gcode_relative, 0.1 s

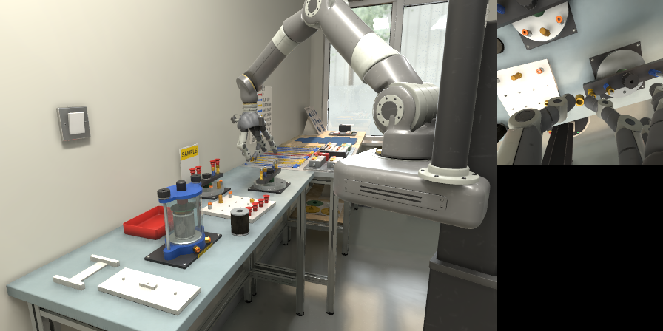R 673 -136 1019, 1 -2 -100, -1 -100 2, 12, tips 0 -20 176, 30 110 168, 0 16 178, -30 111 167. Base. Camera -173 772 1257, 67 -71 -22, -73 -69 -3

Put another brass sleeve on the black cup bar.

G91 G1 X5.4 Y-27.5 Z0.6 A0.0 B0.0 C-2.5 S0.0
